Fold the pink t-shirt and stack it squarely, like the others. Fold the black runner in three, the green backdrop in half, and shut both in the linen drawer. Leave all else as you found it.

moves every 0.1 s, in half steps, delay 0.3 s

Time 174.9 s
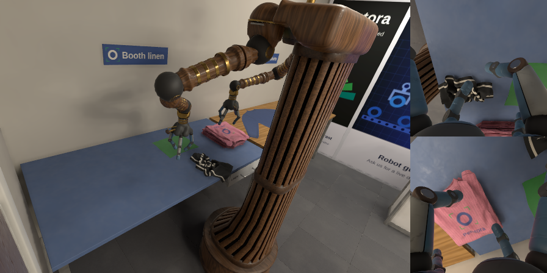C528 R570661635500600500415500553087t500447679i645500658m500554679r354500657e658563680 L486676535501600500400501501041t500530679i646500657m500470679r354500658e475555442

R532502495500472500500t500514499m500487499 L544508565500522500500t500490495i498500502m500514493r504500504
R530500494500472500500t500509499m500487499 L543510561500522500500t500506504i503500498m500491506r497500498
R530500494500470500500t500506500m500489500 L541510560502522499500i505500496
R530502494500470500500t500504498m500495498r501500501 L539512556502520499500e496528567
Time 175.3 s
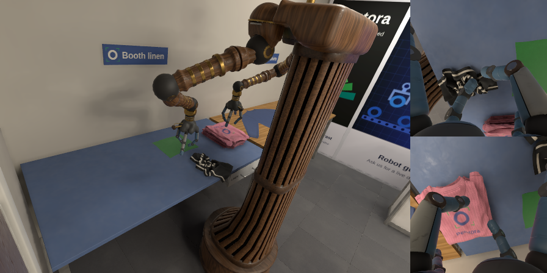C528 R576661634500600500406500533055t500465680i645500658m500540679r354500657e661558683 L495677550500600500401500517019t500521676i642500661m500482674r356500659e469560457

R528502494500470500500t500515493i498500502m500482491r505500504 L536514553501520502500i502500498
R528502494500472500500t500502499i501500499m500497499r500500501 L537516550500522500500m500498500
R528502494500472500500t500509496i498500501m500485493r503500503 L535516549502522499500t500501500
R528502494500470500500t500514491i496500504m500477486r506500505 L533516545502522499500
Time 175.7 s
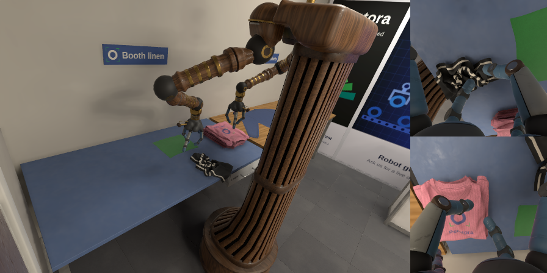C528 R582662633500600500400500508029t500476676i645500659m500525676r355500658e663551685 L504680564500600500406500535032t500526679i646500658m500475679r354500658e467567477

R525502493499470498500t500497502i502500498m500503502r499500499 L532518542501522502500
R525502493499470498500t500500501i502500498m500498501r502500501 L529518539501520502500
R525502493500472500500t500485508i505500495m500519511r494500495 L528520537502520499500
R525504493500472500500r496500497e493472509 L527522533502518499500
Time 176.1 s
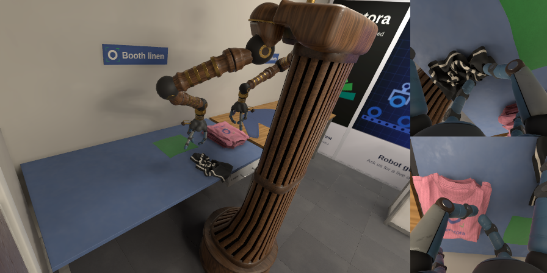C528 R588662632500600500401500485000t500488671i641500662m500507667r360500662e663546686 L512685574500600500414500550033t500526679i646500657m500474679r354500658e467570491

R525504493500470500500t500493503 L526526531502516499500
R523502492500470500500m500505502 L523534530502514499500
R523504494500470500500t500499500m500502501 L522542526500512500500
R521504493500470500500 L521548524500512500500
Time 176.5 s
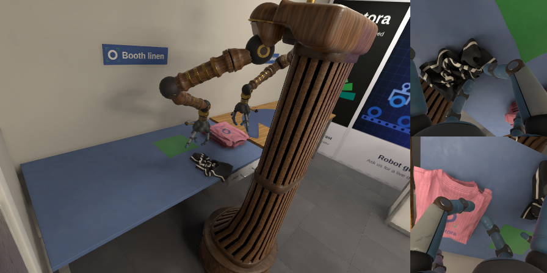C528 R593663631500600500407500463030t500474679i645500658m500524678r354500657e662541688 L517690583501600500421500562033t500526679i646500657m500474679r354500658e469573503

R521504494499472498500 L519552523503512501500
R519504493500476500500e504496501 L517550517503510501500
R516504492500478500500e524514496 L513544512502508499500
R513502493500482500500e516510496 L512534509502506499500
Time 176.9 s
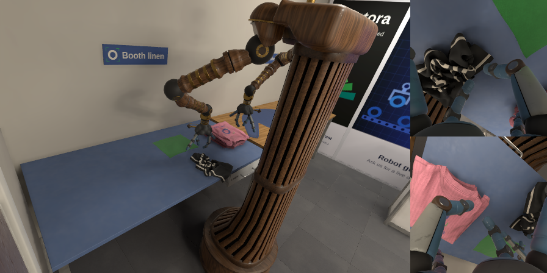C528 R598665630500600500418500443033t500474679i646500657m500526679r354500657e660536689 L522701589501600500428501569033t500526679i646500657m500474679r354500658e473579512

R509502497500488500500 L508522504501506502500
L503510501
hold
L499500498
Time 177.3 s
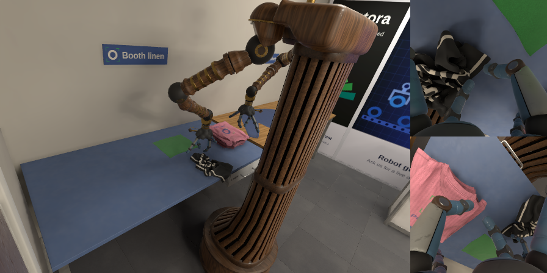C528 R600665629499600500426500433033t500474679i646500657m500526679r354500657e664538688 L524708591501600500431501573034t500526679i646500657m500474679r354500658e477582516

hold
hold
hold
R501498496 L499498496
R498498494
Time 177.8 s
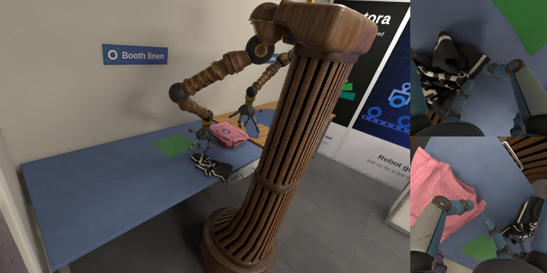C528 R601666629500600500427500432033t500474679i646500657m500526679r354500657e664538689 L524709591500600500432500573034t500526679i646500657m500474679r354500658e477583517

hold
hold
hold
L501504497
L501510497
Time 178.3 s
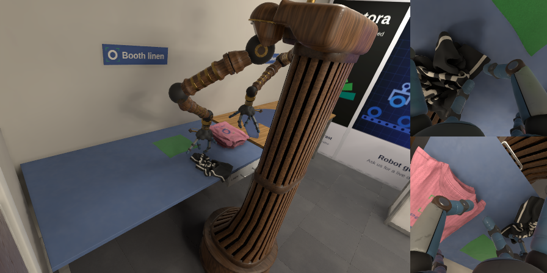C528 R600665629500600500427500432033t500474679i646500657m500526679r354500657e663538689 L524709591500600500432500573034t500526679i646500657m500474679r354500658e477583517

L503516497
L503522497
L501526497
L501530497
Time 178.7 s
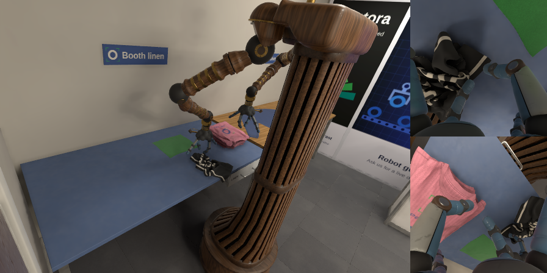C528 R600665629500600500427500432033t500474679i646500657m500526679r354500657e663538689 L524711591500600500432500573034t500526679i646500657m500474679r354500658e478584517

L503528497
L501524497
L499516498
L499510498
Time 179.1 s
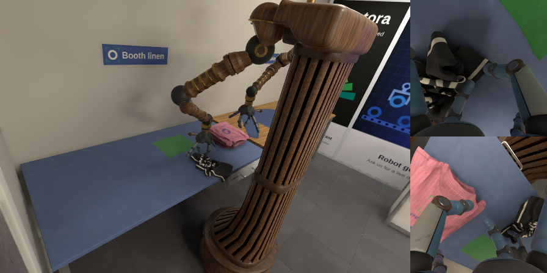C528 R600665629500600500427500432033t500474679i646500657m500526679r354500657e663538689 L524717591500600499432500573033t500526679i646500657m500474679r354500658e480586518

L501506497
hold
hold
Lt500498500m500502500
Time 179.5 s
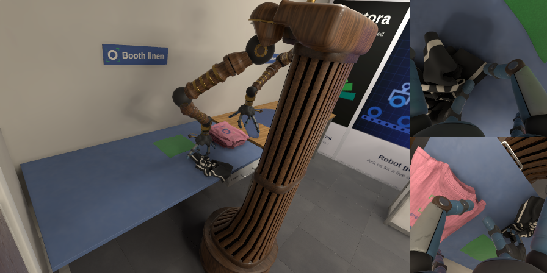C528 R600665629500600500427500432033t500474679i646500657m500526679r354500657e663538689 L524721591500600500432500573033t500526679i646500657m500474679r354500658e482588519

L501502497t500496500m500504500
Lm500504500
Lt500497501m500504501
Lt500497501m500504501
Lt500496500m500504500
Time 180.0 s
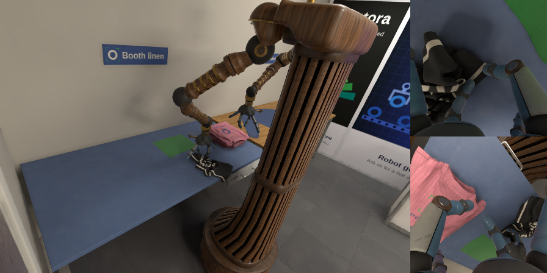C528 R600666629500600500427500432033t500474679i646500657m500526679r354500657e663538689 L524721591500600500432500573027t500523678i646500657m500476678r354500658e482588519

Lt500496500m500505500
Lt500496500m500505500
Lt500496500m500505500
Lt500496500m500505500
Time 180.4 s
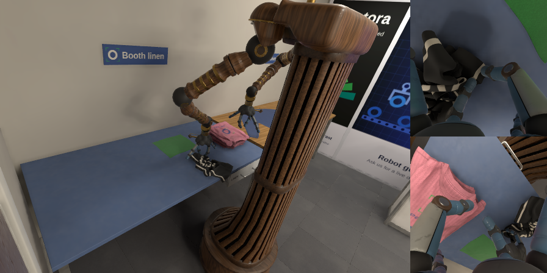C528 R600666629500600500427500432033t500474679i646500657m500526679r354500657e663538689 L524721591500600500432500573018t500518678i646500657m500481679r354500658e482588519

Lt500496500m500505500
Lt500497501m500504500
Lt500497501m500504500
Lt500496500m500505500
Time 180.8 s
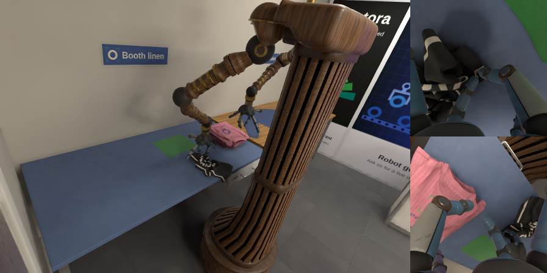C528 R600666629500600500427500432033t500474679i646500657m500526679r354500657e663538689 L524721591500600500432500573006t500513678i646500657m500488679r354500658e482588519

Lt500495500m500506502
L499502496t500499499m500506501
L499498496t500485492i496500503m500520487r502500502
L499490498t500473482i493500506m500536470r505500505e498502494
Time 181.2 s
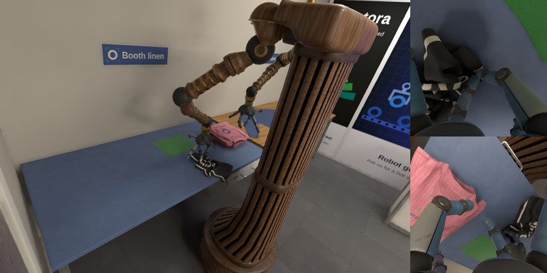C528 R600665629500600500427500432033t500474679i646500657m500526679r354500657e663538689 L524721591500600500432500573000t500510679i646500657m500490680r354500658e482588519

L498478501t500466475i492500506m500546456r509500508
L497468503i492500506m500546458r509500507
L491462505i492500506r508500506
L487460507i492500505r508500506
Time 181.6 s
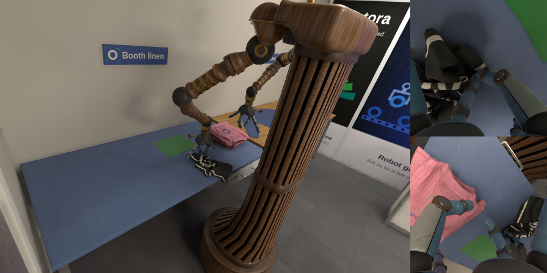C528 R600666629500600500427500432033t500474679i646500657m500526679r354500657e663538689 L524719591500600500432500573000t500506678i643500660m500493680r356500659e482588518

R501500497 L483460506i492500505r508500505
L479460507t500477484i492500505m500537470r508500505
L477464506i492500504r503500502
L480472503i493500504r503500502
